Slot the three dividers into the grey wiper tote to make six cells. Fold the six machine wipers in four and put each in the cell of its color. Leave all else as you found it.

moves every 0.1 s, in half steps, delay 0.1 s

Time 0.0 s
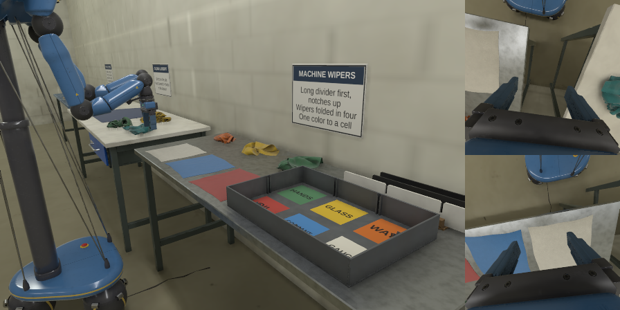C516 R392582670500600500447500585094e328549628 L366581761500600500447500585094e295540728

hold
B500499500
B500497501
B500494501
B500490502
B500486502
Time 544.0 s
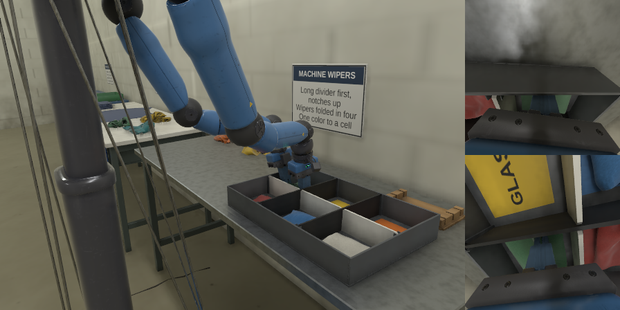C516 R557617523510599513412515455003e504540454 L546617545522597486589487544002e461541526

R500500500
hold
hold
R500498500501502502514 L500500500500500500515
hold
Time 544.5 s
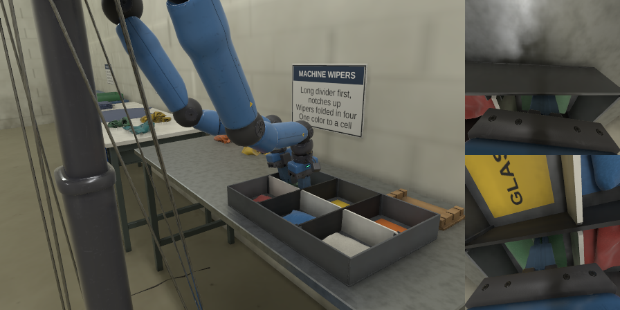C516 R557617523510599513412514455003e504540454 L546617545522596486588486545002e460541526

R500500497498500501500
hold
R500498500
hold
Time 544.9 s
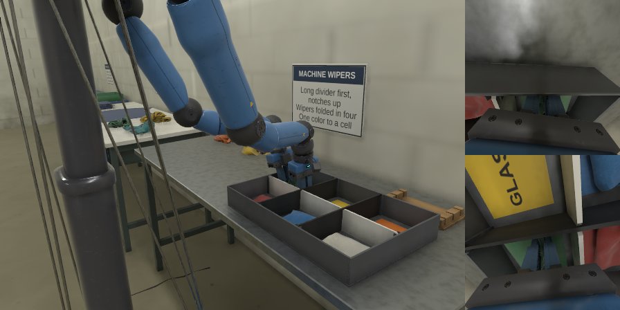C516 R557618523509599512412514455017e505540454 L546617545522596486588486545017e460541526

hold
hold
hold
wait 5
R500494500 L499494498
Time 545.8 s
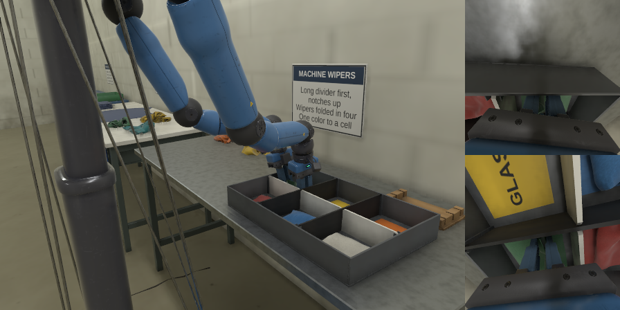C516 R557617523509599512412514455017e505540454 L546617545522597486588486545017e460541526

R499488498 L499486498
R497480500 L499480498
R496474498 L497476497
R496468498502500499500 L496468498
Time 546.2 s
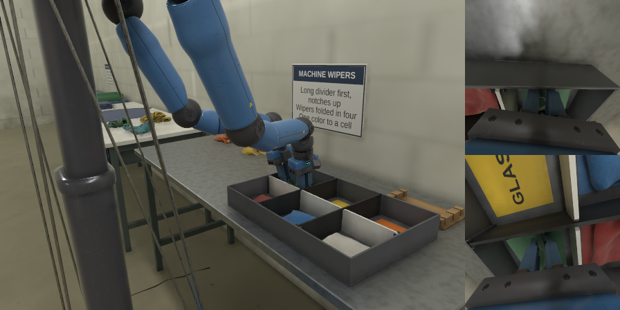C516 R557613523509599512412514455017e504540453 L546613545522596486588486545017e459542526

R497464497 L496462498
R497460497 L497460500502500499500
R497460497 L497462500
R497464497500500497500 L494464502
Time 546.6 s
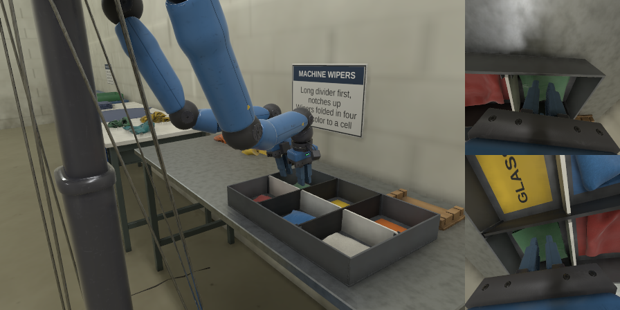C516 R556605522510599513412515456017e502542451 L545605545523596487588485545017e457543525

R497466497 L491464505502500499500
R495468497503498497500 L486466509502498496500
R495468497506496498500 L484470513502498496500
R495472494507496497500 L481474515503498495500
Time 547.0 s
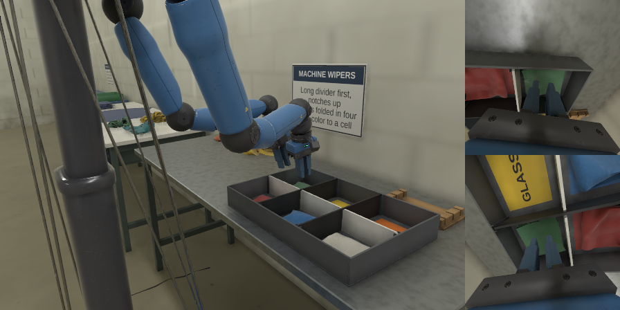C516 R556597522512598516413518455017e500543449 L542597547525596488588483545017e453544524

R495474494507496497500 L478474518503496495500
R495474494507496499500 L477474519505496496500
R495476494507496499500 L477476519505498496500
R496476495507496497500 L476476522502498496500
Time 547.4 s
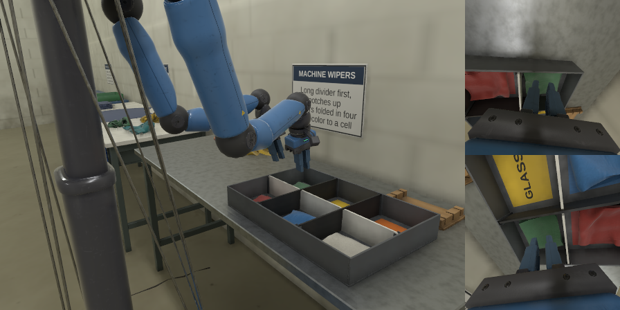C516 R554592520513597522414522453017e498545445 L537592551529595492586478547017e448546523

R496476495507496497500 L475476520502496496500
R495476494506496498500 L477476519503496495500
R495476494507496497500 L475476520503498495500
R493476495507496497500 L475474520505498496500
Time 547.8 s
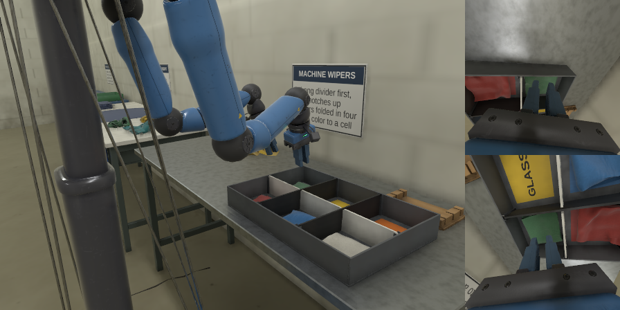C516 R553587519515595528417527452017e496546442 L532586556533594494584474548017e443548523

R493476495506496498500 L477476519505496496500
R496478495506496498500 L481480518
R496484495506496498500 L484484515502498496500
R497488497504498499500 L488488510
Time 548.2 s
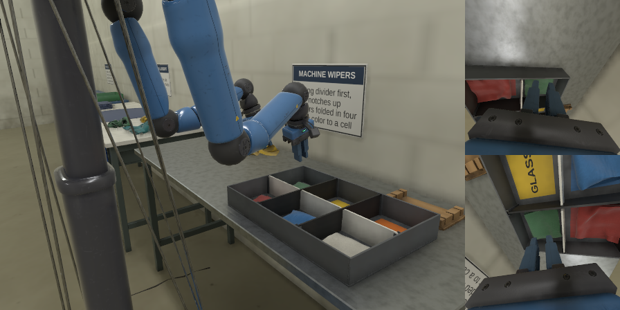C516 R552582518515593532419531451017e494547439 L528582560536593497582470549017e440548522

R499490498503498500500 L491492508
L495494504
hold
hold
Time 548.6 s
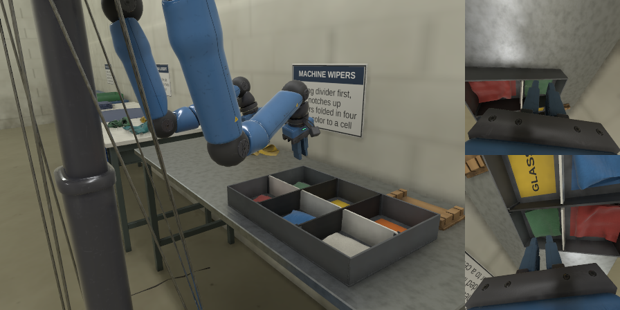C516 R552581518515593534419531450017e494547439 L526581561536593498582470549017e439548522

hold
B500502500
B502510500
B505522500
B508534500
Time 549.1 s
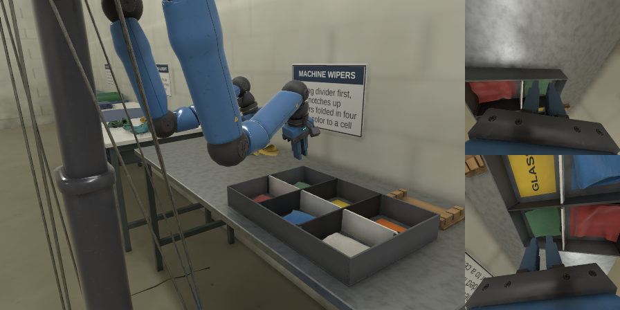C516 R552581519515593534419531450017e493547440 L526580561536593498582470549017e439548524

B510544500
L496504514499500498500 B512552500
B514557499
L498500501 B515560499
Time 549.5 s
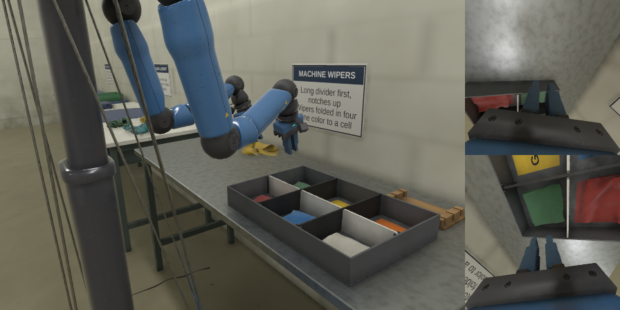C516 R546581537515593534419531450017e488547458 L520581580536593498581469549017e433548542

B515561500
B514560500
B513558500
B512553500
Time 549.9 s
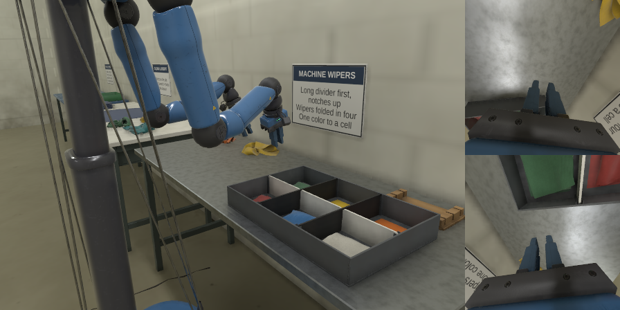C516 R536581567515593534419531450017e477547491 L511581610536593498581469549017e422549574

B511545500
B509537500
B506527500
B503515499
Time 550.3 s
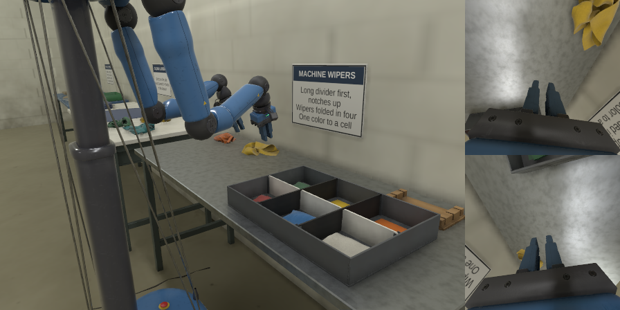C516 R530581587515593533419531450017e471547508 L504581629537593497581469549017e417549591

hold
hold
hold
hold
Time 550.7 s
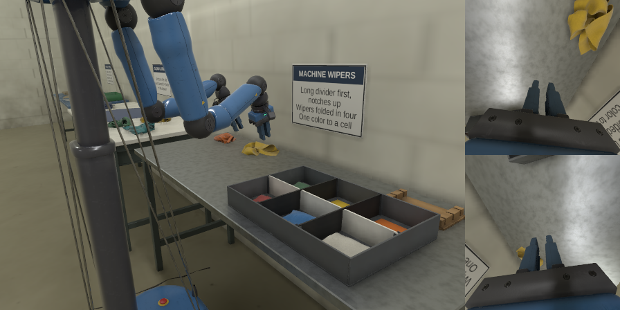C516 R529581587515593534419531451017e471547508 L504581630536593498582469549017e417549592

hold
hold
hold
hold
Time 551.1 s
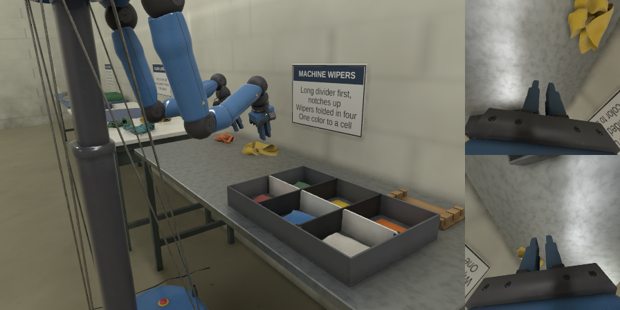C516 R529581588515593534419531451017e471547509 L504581630536593498582469549017e416549592

hold
hold
R500506500 L500506500
R498520501e500518500 L498520501e500518500
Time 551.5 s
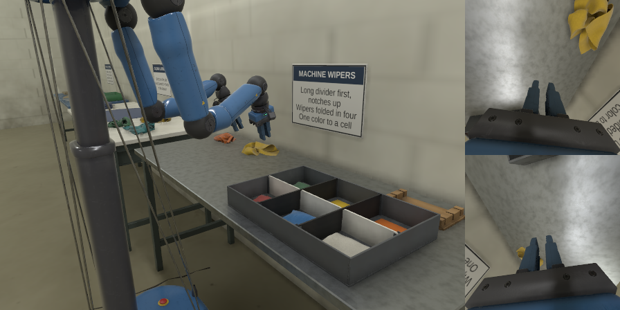C516 R529581587515593534419531451017e471547508 L504581630537593498582469549017e416549592

R498534501e500536500 L498536501e500536500
R500546500e500544500 L500546500e500544500
R503550500e499542498 L502548499e499542498
R502546499e499540498 L500544500e499540498
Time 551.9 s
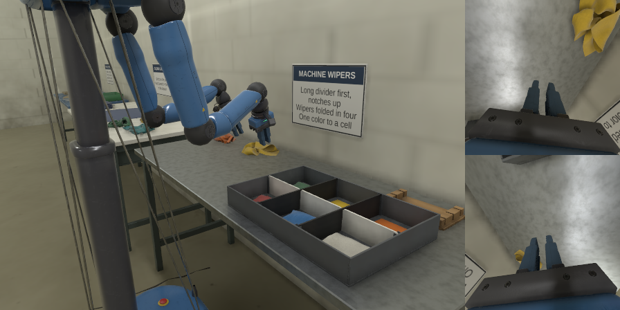C516 R529588588515593534419531451017e471554508 L504588630536593498582469549017e416555592

R499536498e500540500 L500538500e500538500
R497536500e500540500 L500536500e500540500
R498534501e501540502 L500534500e501540502
R500524500e503538503 L500524500e504538502
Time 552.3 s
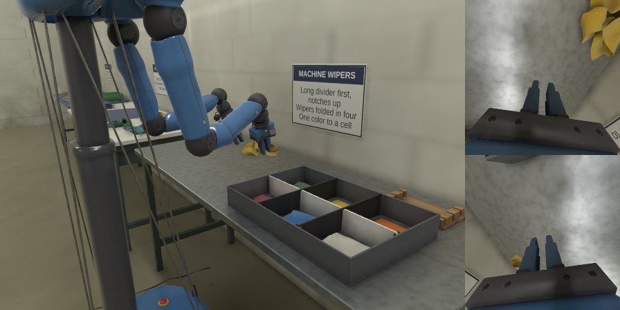C516 R529598587515593534419531451017e471563508 L504598630536593498582469549017e416564592

hold
hold
hold
hold
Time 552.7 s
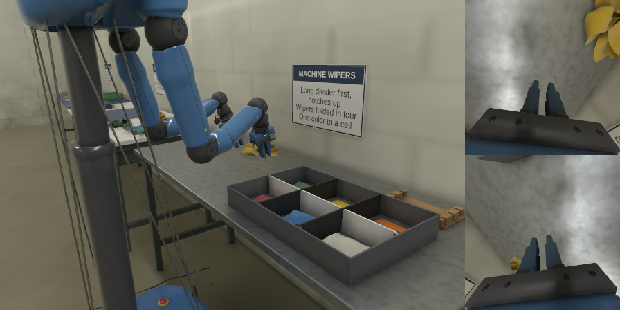C516 R530601588515593534419531451017e471567509 L504600630536593498582469549017e417569592

hold
R497500500503502503511 L501502504502496499507
R496498498506504508500 L506502511506492498500
R495496497510504510500 L509500514509490495500
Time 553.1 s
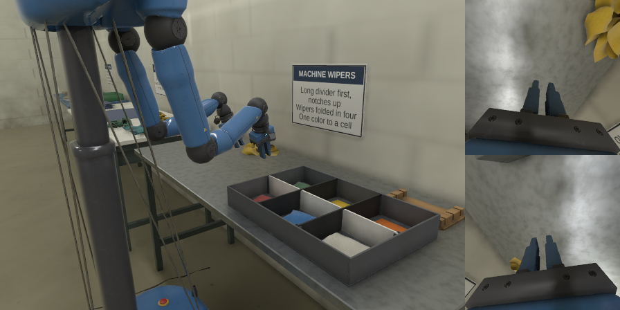C516 R529601588514593534418531451017e471567508 L504601631537593499581469550017e416569592

R491494495513506513500 L511500517511486494500
R488494494515508519500 L513502523515480493500
R487492493519508520500 L517502527516478492500
R487490493520510522500 L518502529518476490500
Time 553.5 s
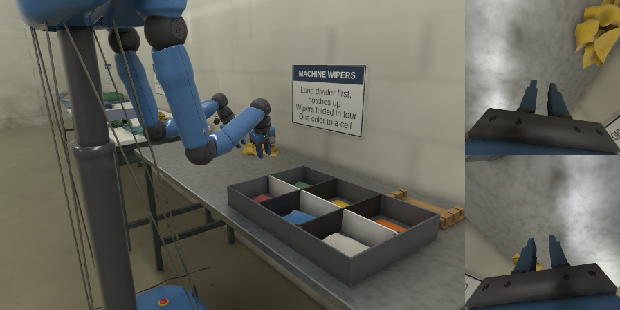C516 R527599586505590544412525459028e470568504 L507601635541590513572459556024e415569590

R488490494520510522500 L518502529518476490500
R488492494520510522500 L516502529518476490500
R487492493520510522500 L516502529518476490500
R487490493520510522500 L516502529518476490500
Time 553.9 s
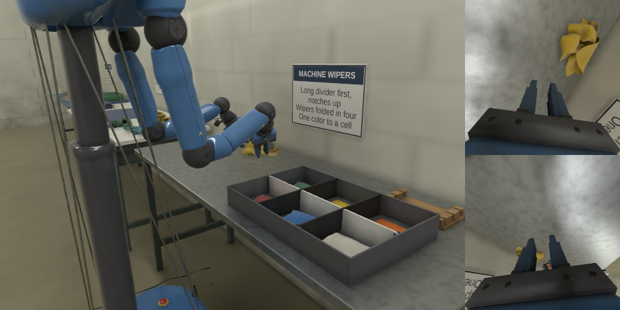C516 R524597585495581558406515470028e468569500 L511602642543584533558447562024e415569589

R487488493520510522500 L517502530518476490500
R488490492520510522500 L517502530516476492500
R489492493519510520500 L517504530516476492500
R489492496521510514500 L518506532518476490500
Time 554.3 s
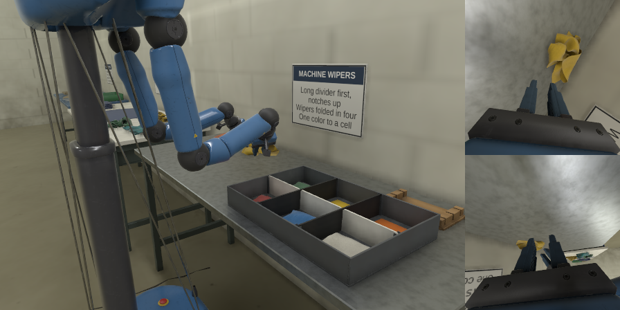C516 R521595583487570570402503479028e465570496 L515602649540576551542435564024e418569589

R488492494526512507500 L521510535518476490500
R489492493528514503500 L523512535518476490500
R491494495528512503500 L523512535518476490500
R491496495528512503500 L523514535518476490500
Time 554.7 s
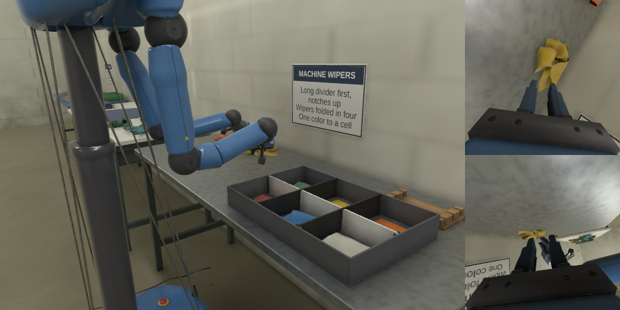C516 R519594582490556582401501487028e458571491 L519604656535567566527425561024e423567590

R491496495527514501500 L524516532518476490500
R492494493523512502500 L521512529515480493500
R493494495520510502500 L516510523512484493500
R495498497514508501500 L511508517509488495500
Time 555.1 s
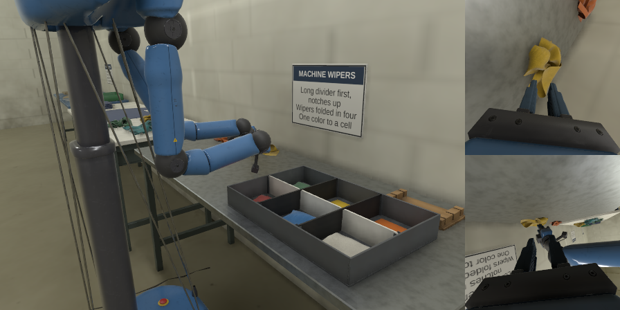C516 R517592581498537593400500498028e448570486 L524608664525554580511416553024e435563593

R496498495510504500500 L507504512506490498500
R499498498506502501500 L505500506
R500498500
hold
